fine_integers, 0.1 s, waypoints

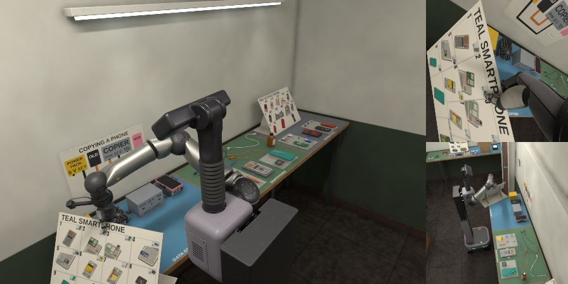R 401 167 246, -30 23 -93, 75 -55 -38, 0, tips 20 36 103, 18 49 107, 4 43 105, -11 37 100. Base. Camera -381 467 917, 60 -67 -44, -76 -65 -5
40099,16703,24579,-24831,-12583,2368,0,2001,3623,10335,1785,4908,10651,416,4316,10472,-1081,3663,10049,0,0,0

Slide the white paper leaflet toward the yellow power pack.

40105,16732,24562,-24842,-12583,2366,0,1887,3474,10328,1795,5060,10648,531,4613,10472,-1158,4010,10108,-10,58,0
